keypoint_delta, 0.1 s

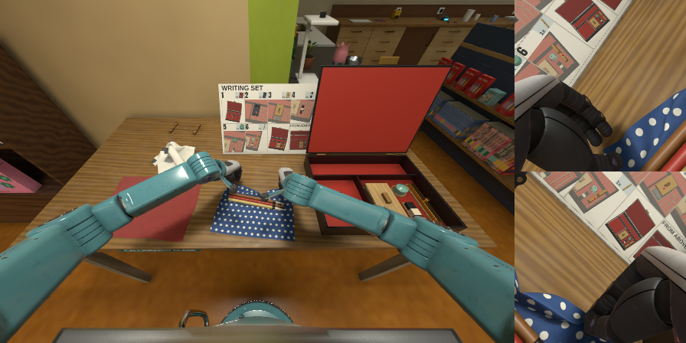R 93 522 375, 0 99 14, 3 -14 99, 0, tips 11 40 125, 18 45 124, 4 49 126. L -89 528 408, 1 100 4, -38 4 -93, 19, tips 15 -31 123, 21 -65 124, 4 -65 125. Base. Head 0 49. Camera 1363, 0 75 66, 100 0 0

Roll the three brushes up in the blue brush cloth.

Rt505519493i502491496m501492496 L500511500497500497503500504t500503501i500499501m500498500 B500500500
